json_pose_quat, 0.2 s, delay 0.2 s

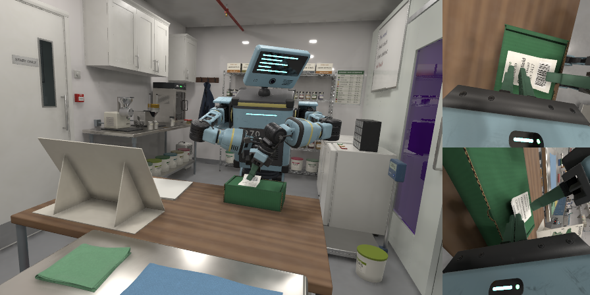R 497 27 960, 85 4 -52, 52 -3 85, 0. L 578 29 974, 0 -42 -91, -100 5 -2, 12. Base. Camera 1658 198 1280, -95 -26 -17, -28 96 4
{"right": {"position": [0.497, 0.027, 0.960], "rotation": [0.326, 0.620, 0.614, 0.364], "gripper": 0.000}, "left": {"position": [0.578, 0.029, 0.974], "rotation": [0.148, 0.671, -0.710, 0.154], "gripper": 0.012}, "base": [0.000, 0.000, 0.000]}

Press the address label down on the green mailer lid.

{"right": {"position": [0.497, 0.027, 0.961], "rotation": [0.325, 0.621, 0.616, 0.360], "gripper": 0.013}, "left": {"position": [0.579, 0.024, 0.944], "rotation": [0.147, 0.671, -0.710, 0.155]}}
